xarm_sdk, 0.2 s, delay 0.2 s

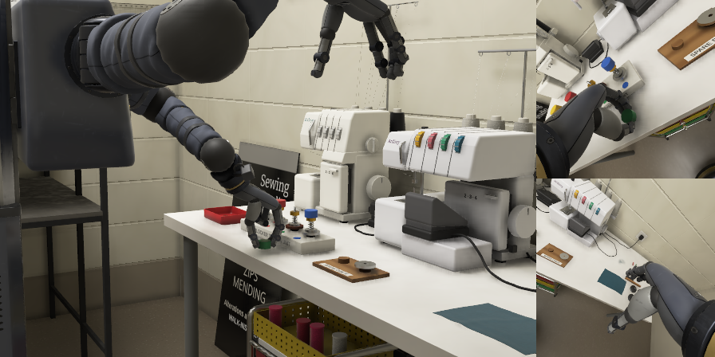R 380 -362 1138, 0 0 -100, 100 0 0, 96, tips 15 -12 123, 21 106 124, 4 106 125, -13 107 122, -28 104 102. L 462 127 766, 0 0 -100, -100 -8 0, 21, tips 15 -29 124, 24 -66 125, 6 -65 125, -10 -43 56, -22 -42 51. Base. Camera -169 -1252 1134, 42 90 -15, 91 -42 1
right.set_servo_cartesian([380.2, -362.3, 1138.0, -179.9, 0.0, 90.0])
right.set_gripper_position(850)
right.move_thumb(14.9, -12.0, 123.1)
right.move_index(21.1, 105.7, 124.2)
right.move_middle(3.9, 106.3, 125.3)
right.move_ring(-12.5, 106.7, 121.6)
right.move_little(-28.2, 104.4, 102.2)
left.set_servo_cartesian([462.4, 126.7, 765.9, 179.8, -0.1, -85.4])
left.set_gripper_position(188)
left.move_thumb(14.7, -28.9, 124.1)
left.move_index(23.7, -65.5, 124.9)
left.move_middle(5.9, -64.9, 125.0)
left.move_ring(-10.0, -42.7, 55.7)
left.move_little(-21.9, -42.0, 51.1)
base.move(0.0, 0.0, 0.0)

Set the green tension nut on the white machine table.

right.set_servo_cartesian([380.2, -362.4, 1138.0, -180.0, 0.0, 89.9])
left.set_servo_cartesian([462.9, 127.4, 756.3, 179.9, 0.0, -85.3])
left.set_gripper_position(58)
left.move_thumb(16.2, -45.2, 119.4)
left.move_index(22.4, -56.8, 122.3)
left.move_middle(5.9, -58.0, 122.7)
left.move_ring(-9.8, -43.1, 55.8)
left.move_little(-21.5, -42.0, 51.1)
base.move(0.1, 0.0, 0.0)
